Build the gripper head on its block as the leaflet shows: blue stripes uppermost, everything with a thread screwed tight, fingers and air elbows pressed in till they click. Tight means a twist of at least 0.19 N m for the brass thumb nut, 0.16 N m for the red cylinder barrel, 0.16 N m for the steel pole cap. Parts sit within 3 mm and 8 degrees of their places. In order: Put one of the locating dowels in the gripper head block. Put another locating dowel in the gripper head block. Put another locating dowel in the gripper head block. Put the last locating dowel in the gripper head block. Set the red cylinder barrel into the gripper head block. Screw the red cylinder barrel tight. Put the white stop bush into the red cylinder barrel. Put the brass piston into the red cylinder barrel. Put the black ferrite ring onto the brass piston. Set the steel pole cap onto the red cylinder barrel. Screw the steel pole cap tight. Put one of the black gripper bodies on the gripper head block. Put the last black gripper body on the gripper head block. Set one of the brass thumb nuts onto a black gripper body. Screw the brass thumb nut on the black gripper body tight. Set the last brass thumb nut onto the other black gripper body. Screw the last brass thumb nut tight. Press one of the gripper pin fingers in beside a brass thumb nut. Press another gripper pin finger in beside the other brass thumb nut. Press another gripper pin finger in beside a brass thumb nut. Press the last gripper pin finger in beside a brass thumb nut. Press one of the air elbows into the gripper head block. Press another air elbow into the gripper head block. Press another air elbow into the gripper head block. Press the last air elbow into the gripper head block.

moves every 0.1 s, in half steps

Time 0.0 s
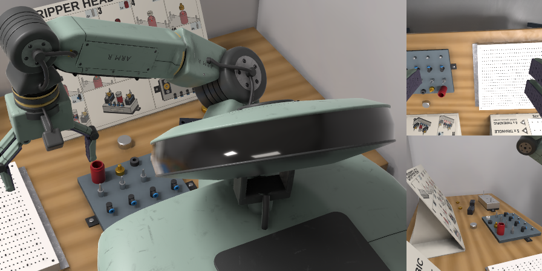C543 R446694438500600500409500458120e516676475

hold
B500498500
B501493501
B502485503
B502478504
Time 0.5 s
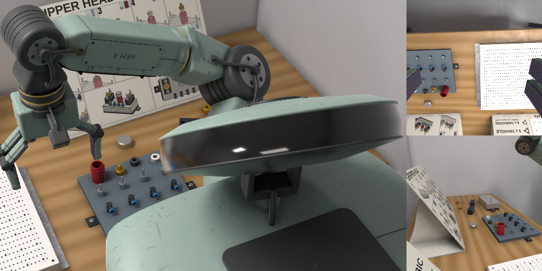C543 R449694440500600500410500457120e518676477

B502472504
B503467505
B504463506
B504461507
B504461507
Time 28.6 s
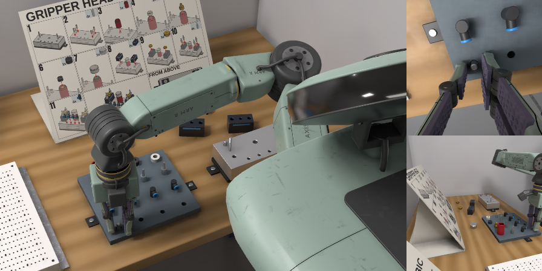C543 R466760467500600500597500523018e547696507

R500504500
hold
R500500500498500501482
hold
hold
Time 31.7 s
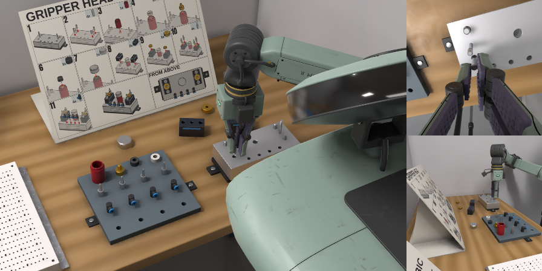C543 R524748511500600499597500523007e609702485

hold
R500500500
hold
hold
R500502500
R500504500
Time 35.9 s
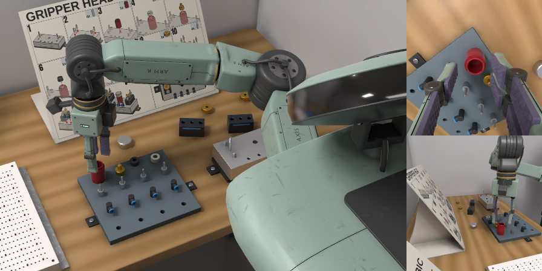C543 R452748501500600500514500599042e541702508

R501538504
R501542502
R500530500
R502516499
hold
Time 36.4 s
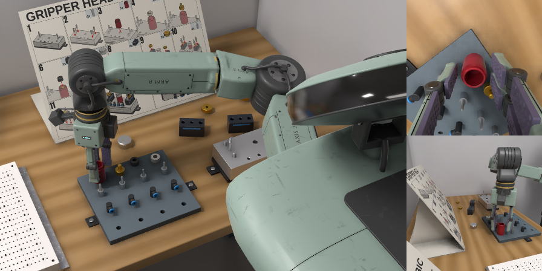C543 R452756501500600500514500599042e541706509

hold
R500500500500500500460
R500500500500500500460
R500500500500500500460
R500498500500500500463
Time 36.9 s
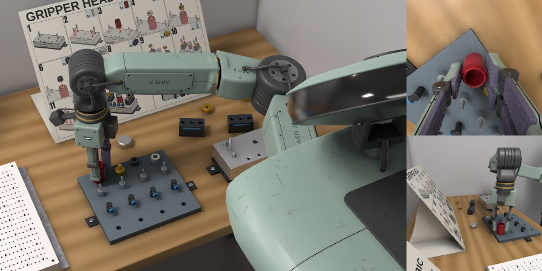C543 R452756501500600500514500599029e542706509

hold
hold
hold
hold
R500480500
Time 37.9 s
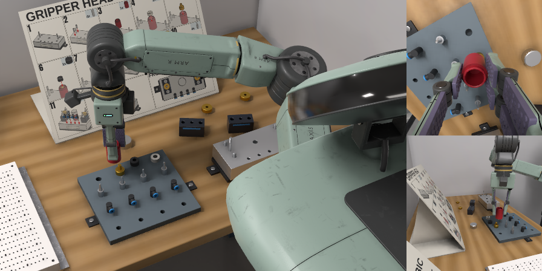C543 R463743504499600501493499600028e550700508

R577480520499450498500e572494494
R580484521499446498500e576490489
R581486523499442498500e577488484
R580486521500440500500e574496483
R578486522500438500500e574488477
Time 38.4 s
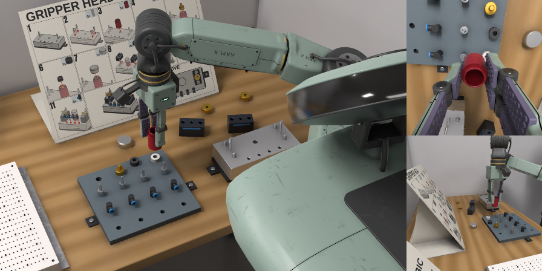C543 R485739510499600500443499582028e571698505

R580486521499436498500e569488474
R579484519499436498500e566488471
R578486522499436498500e566492469
R581486523499436498500e564500469
R580486521500438500500e561498466
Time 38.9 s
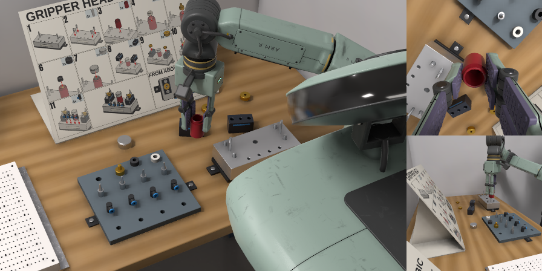C543 R506735516500600500407500536028e590696497

R578486522500440500500e559494462
R580486521499442498500e556486457
R580490521499444498500e553496460
R580494521500448500500e550500459
R578506522500452500500e549502457
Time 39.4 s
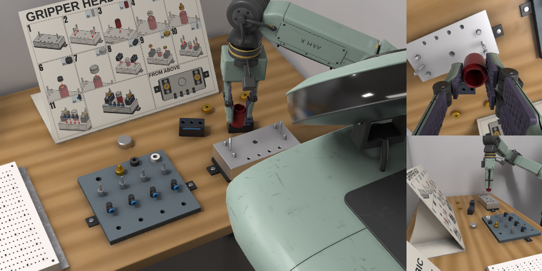C543 R528732522499600500401499486028e605695486

R573522519501460497500e543496457
R548544512501476497500e532496467
R519558507e519510486
R505552503e511518496
R500534500e506514500
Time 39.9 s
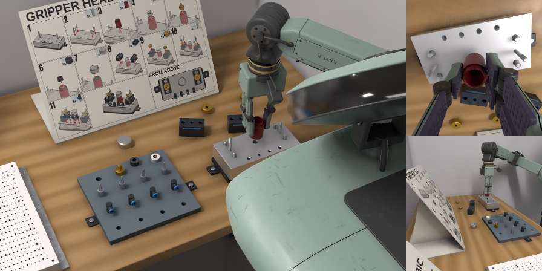C543 R536744524500600500404500471028e613697479

R500516500
hold
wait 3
R499500498
R499504498
R500506500
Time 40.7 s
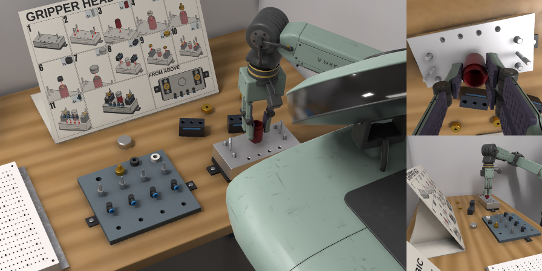C543 R536746524500600500404500471028e613698479

R500506500
R500506500
R500506500
hold
hold
hold
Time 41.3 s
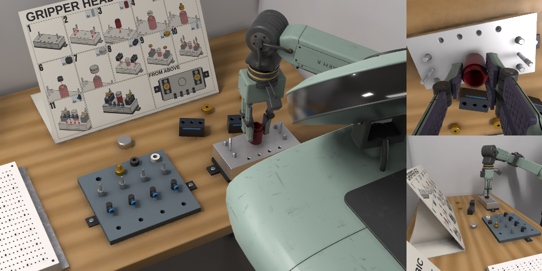C543 R536747524500600500404500471028e614698480

R499500498500544500500
R499500498500588500500
R499500498500604500500
R499500498500606500500
R499500498500604500500e498486494
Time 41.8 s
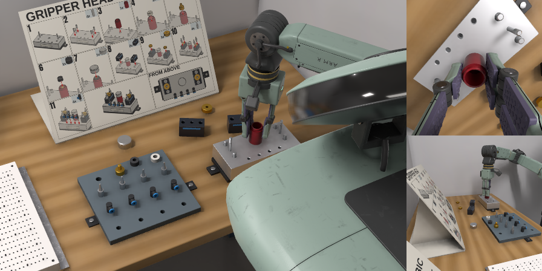C543 R536747524500600500405500532028e613692477

R499500498500604500500
R499500498498606501500e501506502
R497500499500604500500e503506501
R497500499500606500500e501504502
R497500499501606502500e500502500
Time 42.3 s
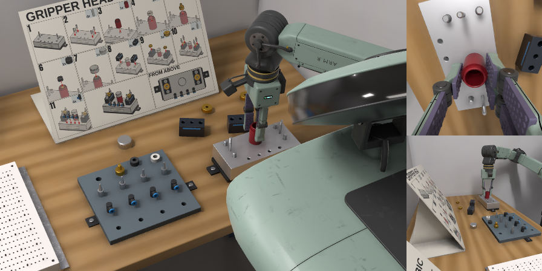C543 R536747524501600500484500599028e613691477

R497500499501606502500e499496498
R498500501500606500500e501502502
R498500501500606500500e501504502
R498500501501606502500e501510504
R498500501501606502500
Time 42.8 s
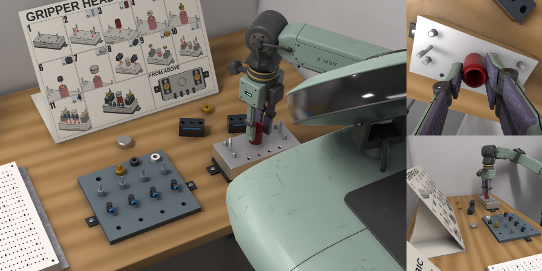C543 R536747524500600500574500567028e613692477

R498500501500604500500e499504503
R499500503500606500500e499502503
R499500503500608500500e501504502
R499500503500606500500e500500500
R499500503500604500500e499494498
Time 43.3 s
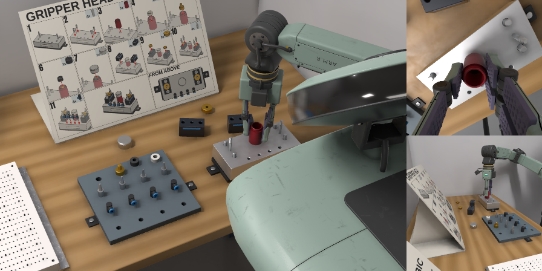C543 R536748524500600500597500475028e613691477

R499500503500604500500e502500499
R501500502500604500500e502502499
R501500502500606500500e501510504
R501500502500606500500
R501500502500604500500
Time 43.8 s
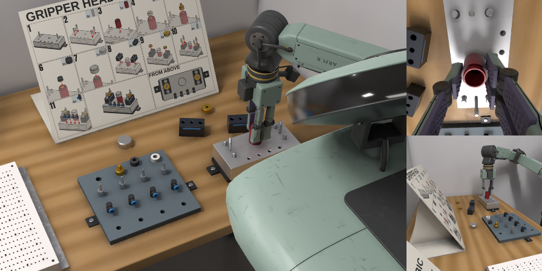C543 R536748524500600500533500406028e613691477

R501500502500598500500e494468487
R501500502500562500500
hold
hold
R501500502500500500500
R501500502500500500510
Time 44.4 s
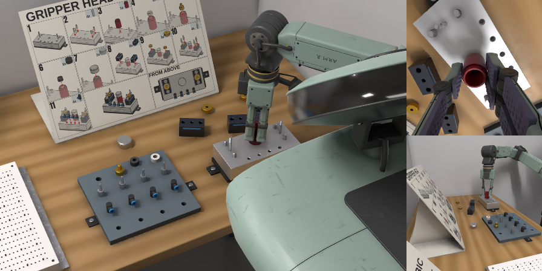C543 R536748524500600500486500401028e612686475

hold
hold
hold
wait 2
R500500500
hold
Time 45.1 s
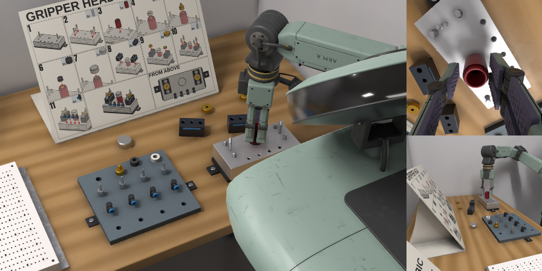C543 R536748525500600500486500401038e612686475

R500500500500492500500
R500500500500456500500
R500500500500416500500
R500500500500396500500
R499500498500392500500
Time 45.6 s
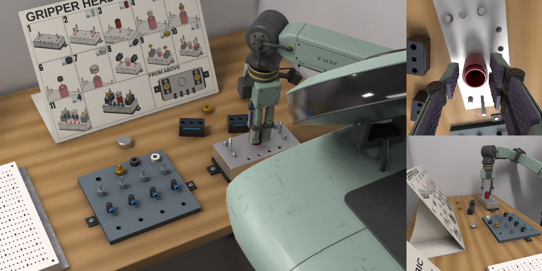C543 R536747524500600500538500407038e613692477

R499500498502392499500
R497500499502392499500e503542516
R500500500500394500500
R500502500500394500500
R500500500500392500500e499504503
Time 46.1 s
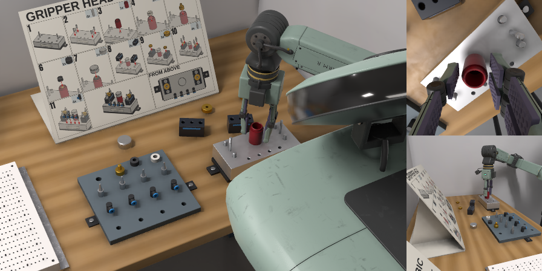C543 R536748524500600500599500483038e614702481

R499500498500394500500
R501500497500394500500e499506503
R500502500500394500500e499492498
R500500500502392499500
R500498500500392500500e500498500
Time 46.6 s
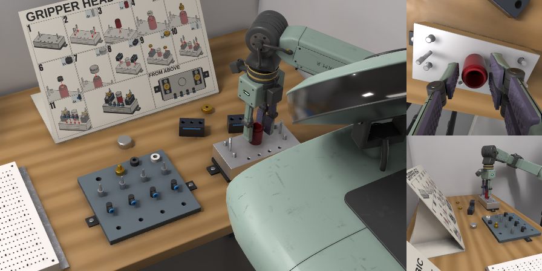C543 R536748524500600500568500574038e614702481

R500500500500392500500e499496498
R502500499500392500500e501498497
R502500499500390500500e499494498
R500500500500394500500
R500500500500392500500e500500500
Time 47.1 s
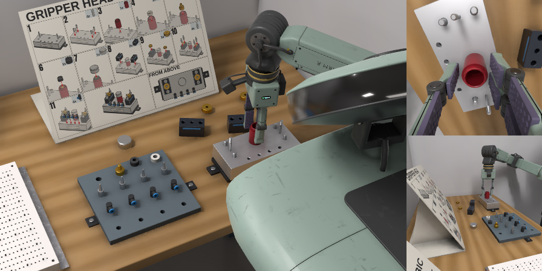C543 R536747524500600500474500597038e614702481

R500500500500390500500e499494498
R503500501500394500500
R501500502500394500500e503498497
R501500502500394500500e499494498
R500500500500390500500e499504503
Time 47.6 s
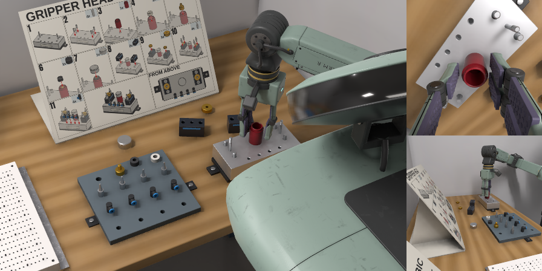C543 R536747524500600500404500530038e614701481

R498500501500392500500e500498500
R501500502500392500500
R500500500500392500500e500518506
R500502500500402500500
R500500500500438500500
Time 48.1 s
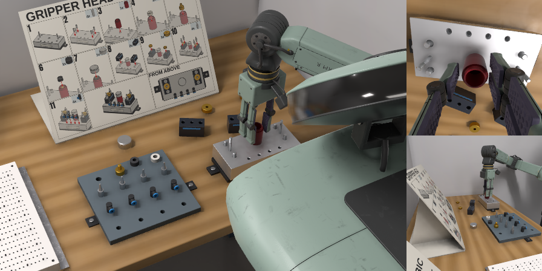C543 R536748524500600500423500437038e614705482

R500500500500476500500
hold
R498500501500500500462
hold
R500500500
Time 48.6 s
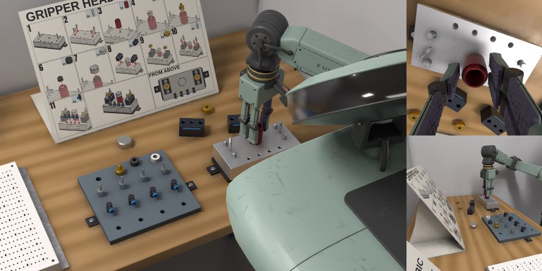C543 R536748524500600500430500428034e613706482

hold
hold
hold
R502500499500508500500
R502500499500546500500
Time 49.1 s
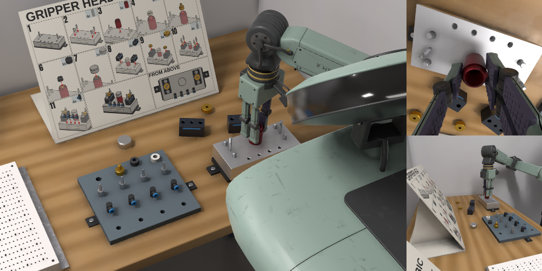C543 R536748524500600500428500430028e613706482

R502500499500586500500
R502500499500606500500
R502500499499612498500
R501500497499610498500
R501500497500608500500e497458484
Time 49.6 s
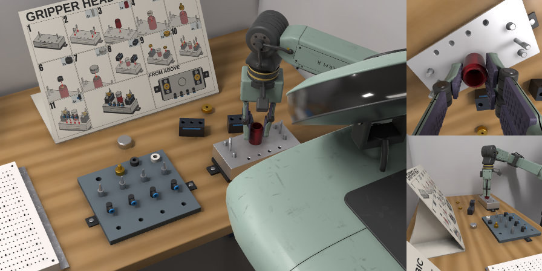C543 R536748524500600500401500514028e614698479

R499500498500610500500
R499500498500610500500
R499500498500606500500e499492496
R499500498500608500500
R497500499498608501500e497504505
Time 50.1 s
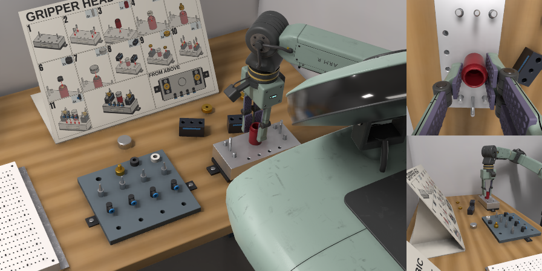C543 R536748524500600500460500592028e613691477

R497500499498610501500
R497500499500610500500e501502502
R497500499500610500500e501504502
R498500501500608500500e501508504
R498500501501610502500e500502500
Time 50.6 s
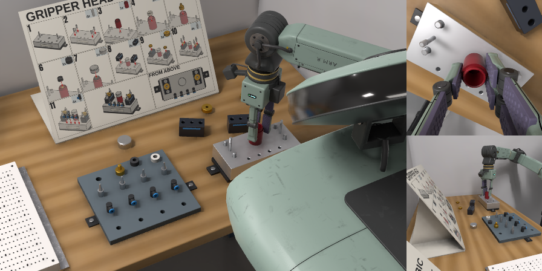C543 R536748524500600500558500582028e613692477

R498500501501608502500e499492496
R498500501500610500500e499502503
R498500501500608500500e499502503
R499500503500610500500e501508504
R499500503500608500500
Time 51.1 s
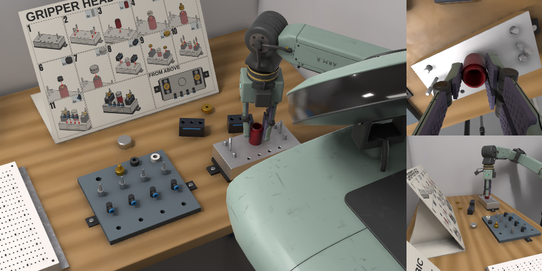C543 R536748524500600500600500495028e613692477

R499500503500610500500e501504502
R499500503500608500500e500502500
R499500503500610500500e501510504
R501500502500612500500e500498500
R501500502500608500500
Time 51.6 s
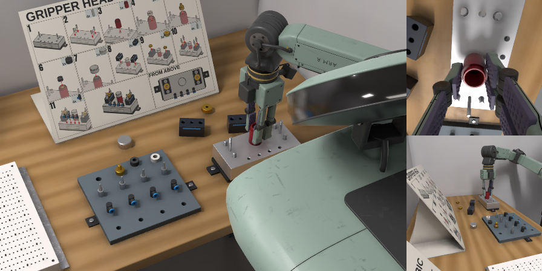C543 R536748524500600500548500412028e613692477

R501500502500610500500e499490496
R501500502500600500500e500502500
R501500502500564500500
R501500502500524500500
hold
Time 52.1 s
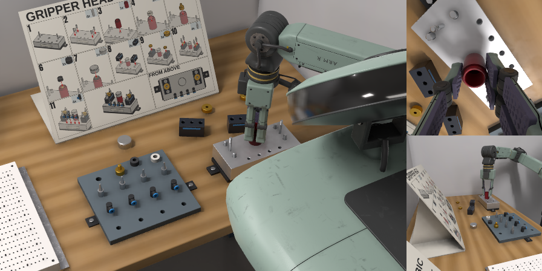C543 R536748524500600500481500402028e612689476

hold
R501500502500500500510
hold
hold
hold
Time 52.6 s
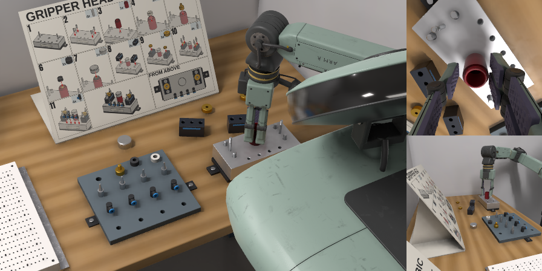C543 R536748525500600500480500402038e612689476

R499500498500476500500
R500500500500432500500
R500500500502402499500
R500500500502392499500e505542515
R497500499500390500500
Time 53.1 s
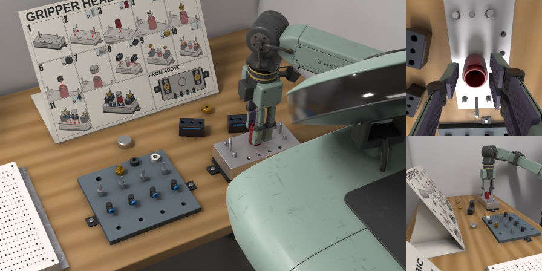C543 R536748524500600500551500414038e613696479

R497502499499390498500
R500500500500392500500
R500500500500392500500e499510504
R500500500500390500500e502502499
R499500498500392500500
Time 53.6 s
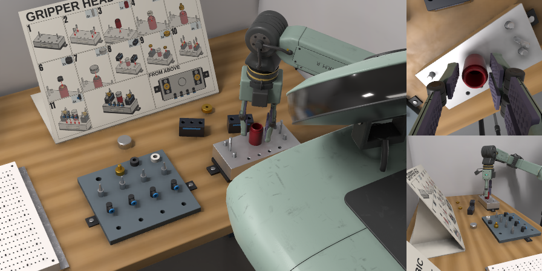C543 R536748524500600500600500499038e613702481

R499500498500394500500e501496497
R500500500500390500500
R502500499500390500500e501490496
R500502500500392500500e501496497
R502500499502392499500e504506499
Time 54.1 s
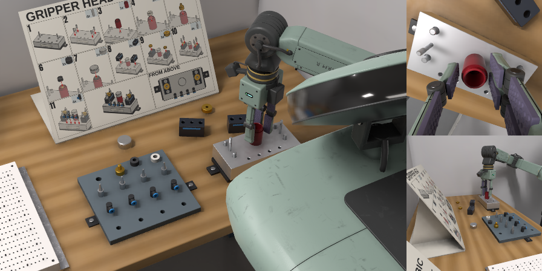C543 R536748524500600500562500579038e613701481

R500500500501392502500e501496497
R500500500500392500500
R502498499500392500500e500502500
R500500500500392500500e501496497
R503500501500394500500
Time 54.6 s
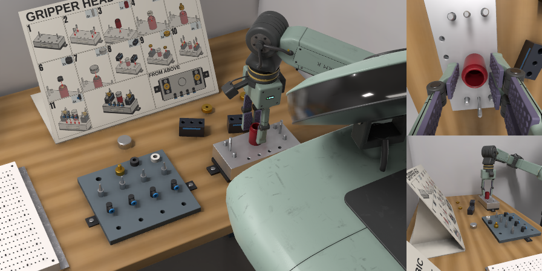C543 R536748524500600500456500590038e614702481

R500500500500392500500e498498501
R500500500500392500500e499494498
R500500500500390500500e501506502
R501500502500388500500e501496497
R501500502500390500500
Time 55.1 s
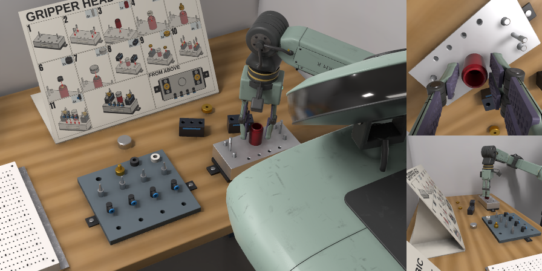C543 R536748524500600500400500509038e614702481

R500500500500392500500e502502499
R498500501500392500500e501492497
R500500500502392499500
R500500500500416500500
R501502502500458500500
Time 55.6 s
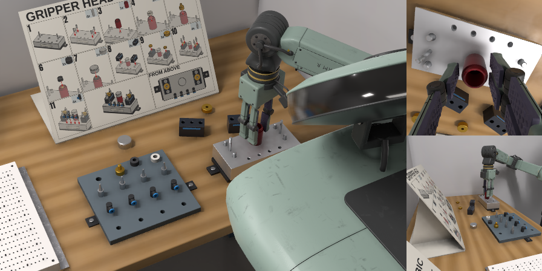C543 R536748524500600500430500429038e614704481

hold
hold
R499500498500500500462
hold
hold
hold
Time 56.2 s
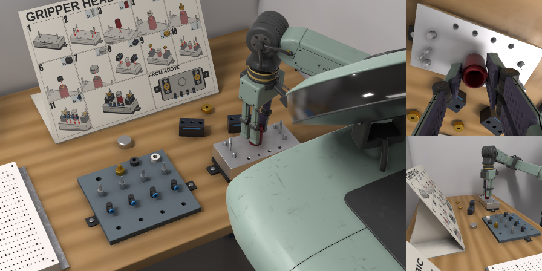C543 R536748524500600500431500428029e614705482

hold
hold
R501500502500526500500
R500500500500568500500
R500500500500598500500e500464487
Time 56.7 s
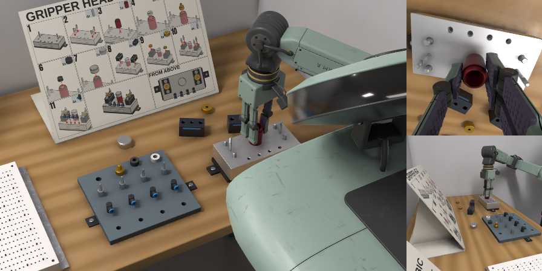C543 R536748524500600500416500445028e614703481

R500500500500608500500
R500500500500608500500
R500500500500610500500
R500500500500612500500
R500500500500610500500e498482492
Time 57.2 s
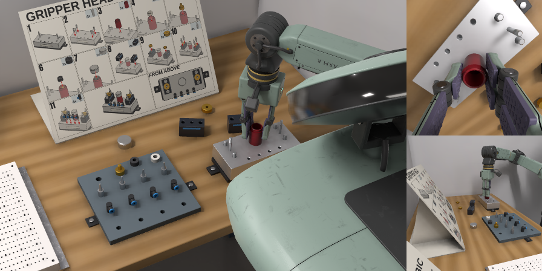C543 R536748524500600500410500543028e613693477

R500500500500608500500e499490496
R500500500500608500500e499494498
R500500500500610500500e500500500
R500500500500608500500e501504502
R500500500500610500500e501504502
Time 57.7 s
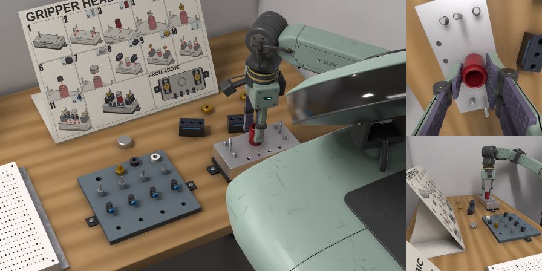C543 R536748524500600500489500599028e613692477

R498500501500608500500
R498500501500608500500e500502500
R498500501500610500500e501504502
R498500501500608500500e501508504
R498500501501608502500e499496498
